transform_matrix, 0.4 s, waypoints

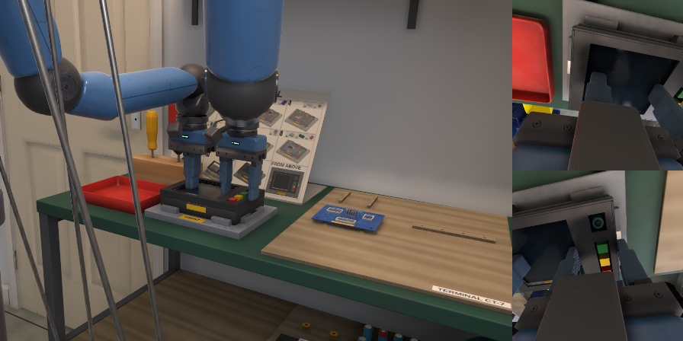R 515 16 71, 0 0 -100, 0 -100 0, 56. L 516 139 69, 0 0 -100, 0 -100 0, 0. Base. Camera -306 -431 357, 87 43 -25, 46 -89 4
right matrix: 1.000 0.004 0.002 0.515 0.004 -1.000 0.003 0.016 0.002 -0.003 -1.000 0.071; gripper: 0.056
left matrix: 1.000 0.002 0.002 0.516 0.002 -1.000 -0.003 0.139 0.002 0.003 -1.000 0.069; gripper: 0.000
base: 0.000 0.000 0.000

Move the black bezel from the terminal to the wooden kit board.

right matrix: 1.000 -0.005 0.000 0.515 -0.005 -1.000 -0.004 0.016 0.000 0.004 -1.000 0.078; gripper: 0.046
left matrix: 1.000 0.002 0.001 0.516 0.002 -1.000 -0.003 0.139 0.001 0.003 -1.000 0.065
